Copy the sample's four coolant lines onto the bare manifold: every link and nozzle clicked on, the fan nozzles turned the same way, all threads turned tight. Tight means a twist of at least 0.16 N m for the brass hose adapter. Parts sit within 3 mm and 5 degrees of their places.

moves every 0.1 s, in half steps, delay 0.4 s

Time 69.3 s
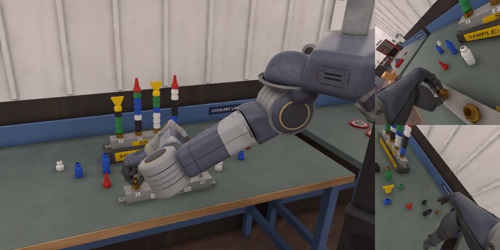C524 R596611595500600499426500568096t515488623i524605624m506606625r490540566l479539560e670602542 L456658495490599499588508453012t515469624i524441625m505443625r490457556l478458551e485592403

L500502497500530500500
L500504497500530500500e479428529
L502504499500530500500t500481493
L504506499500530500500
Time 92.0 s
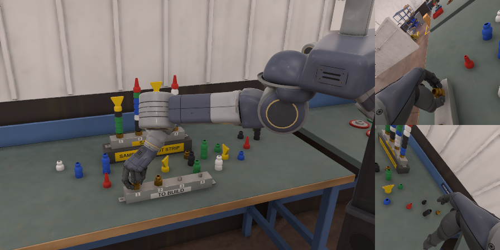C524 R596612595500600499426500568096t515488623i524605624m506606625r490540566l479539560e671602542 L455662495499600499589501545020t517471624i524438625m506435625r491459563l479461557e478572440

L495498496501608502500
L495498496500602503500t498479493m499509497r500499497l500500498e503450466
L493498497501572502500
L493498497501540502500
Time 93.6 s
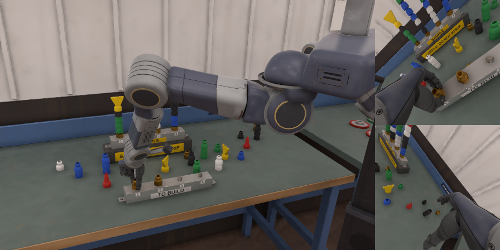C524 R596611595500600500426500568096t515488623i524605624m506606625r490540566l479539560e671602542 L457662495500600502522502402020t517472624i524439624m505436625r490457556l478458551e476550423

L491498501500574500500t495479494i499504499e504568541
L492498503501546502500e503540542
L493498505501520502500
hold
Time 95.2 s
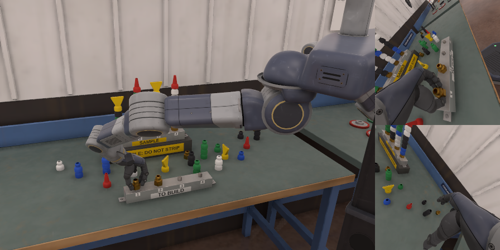C524 R596612595500600499426500568096t515488623i524605624m506606625r490540566l479539560e670602542 L456662495501600501435502424030t517476625i524431625m505430626r490458556l478458551e476570427

L500496497503412500500i500501500r500500502l501501504
L502496499503448500500r500500502l501501504
L500500500500474500500r500500502
L498500501500482500500r500500502
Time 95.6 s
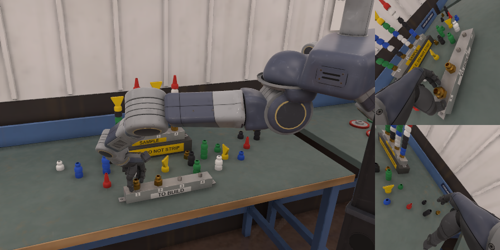C524 R596611594500600500426500568096t515488623i524605624m506606625r490540566l479539560e671602542 L455662495501600501487501401041t515481625i524425625m506426626r490460562l478460555e476562416

L500498500500484500500r500500502
L502498499500484500500
L503498498500484500500r500500501
L502498499501484502500
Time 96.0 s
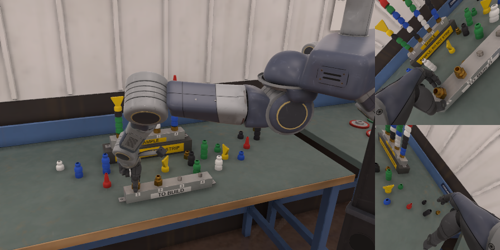C524 R596612595500600499426500568096t515488623i524605624m506606625r490540566l479539560e670602542 L455662495500600502516502401040t515481625i524426625m506426626r490460564l479461559e476556417

L503500500500484500500
L500500500500482500500
L499498498500482500500
L500498500501484502500
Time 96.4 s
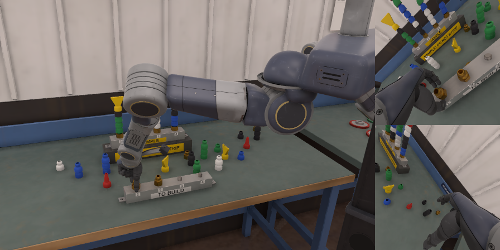C524 R596611595500600500426500568096t515488623i524605624m506606625r490540566l479539560e671602542 L455661495500600502528502404040t515481625i524426625m506426626r490460565l479461559e476553419

L502498499501484502500e500496514
L502498499500470500500e501496512
L499498498500436500500e499506513
L500500497500408500500e495532511
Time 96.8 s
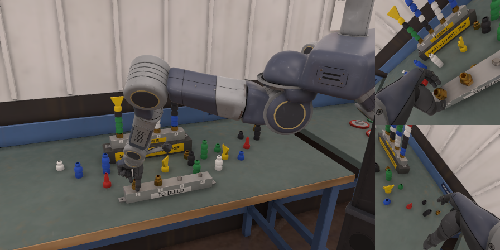C524 R596611595500600499426500568096t515488623i524605624m506606625r490540566l479539560e670602542 L455661496499600502541502409040t515481625i524426625m506426626r490460566l479461559e476549424

L504502495499396498500
L503500498500392497500e497556537
L503500500502388499500e500584534
L502500499500386500500
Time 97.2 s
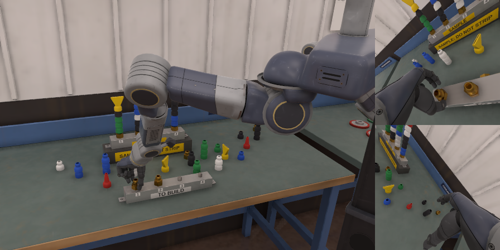C524 R596611595500600499426500568096t515488623i524605624m506606625r490540566l479539560e670602542 L455661496498600502576502435041t515481625i524426625m506426626r490460566l479461559e476552425

L500500497500386500500
L500498497501388502500e521554578
L503500498501398502500
L502500499500418500500
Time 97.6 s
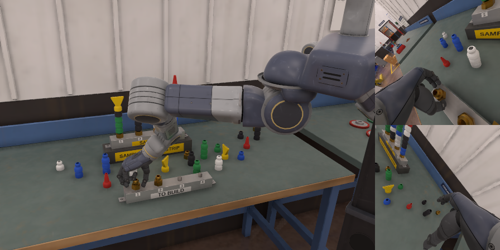C524 R596612595500600499426500568096t515488623i524605624m506606625r490540566l479539560e670602542 L455661495499600500599501514040t515481625i524426625m506426626r490460566l479461559e476567434

L500500497500454500500
L499500496500484500500
hold
hold
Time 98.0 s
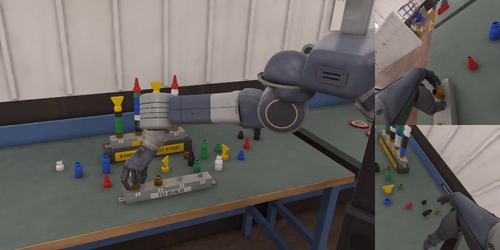C524 R596612595500600499426500568096t515488623i524605624m506606625r490540566l479539560e670602542 L456661495499600499563501578040t515481625i524426625m506426626r490460566l479461559e481577447

hold
hold
L502498499501490502500t500495500i500504500m500506500e503498508
L500498497501482502500
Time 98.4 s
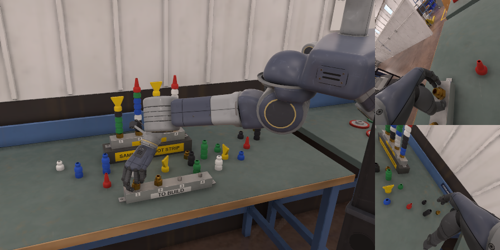C524 R596611595500600499426500568096t515488623i524605624m506606625r490540566l479539560e671602542 L455662495500600498557501582040t515481625i524426625m506426626r490460566l479461559e482578448

L499498498500488500500t500495500i500504500m500506500
Lt500495500i500504501m500506500
Lt500495500i500504501m500506500
Lt500495500i500505500m500501500
Lt499500500i500507500m500500499
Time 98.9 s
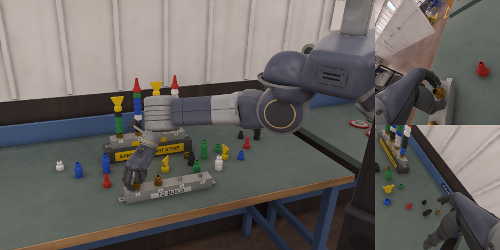C524 R596612595500600499426500568096t515488623i524605624m506606625r490540566l479539560e671602542 L455661495499600499551502586032t515477625i524429625m506431626r490460566l479461559e482578450

L502500499500504500500i500507500
L500500497500524500500t500494499i500503499m500505499
L500500497500548500500t501485496i499506497m500509497r500499498l500500498e487482475
L502498499500576500500t502478493i498510496m500512496r500500497
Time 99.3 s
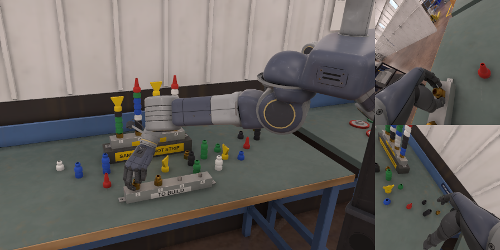C524 R596611595500600499426500568096t515488623i524605624m506606625r490540566l479539560e671602542 L455661495499600499550502586025t515474625i524434626m506433626r490460566l479461559e482578450

L499498498501598502500t500484496i499507498m500508497l501500497e477460436
L498498497501608502500r500500497
L498498497500610500500t499483495m499509497r500500497l501499497e484454426
L498498497500610500500t500480494i499506498m499510496e491468414
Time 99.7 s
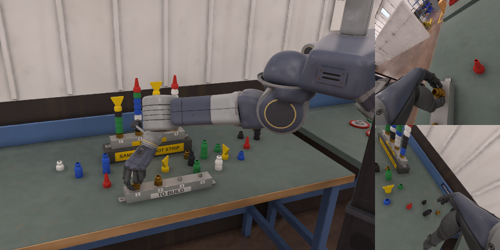C524 R596612595500600499426500568096t515488623i524605624m506606625r490540566l479539560e671602542 L455662495499600499571502570021t516472624i524437625m506435625r490459565l479461558e479575444

L497500495500608500500t500478493i498507498m499511496r499500497l500500498e497482402
L497498495501606502500l500500498e503484410
L495498496501602502500t499479493r500499497l500500498
L493498497501572502500t498479493l500499498
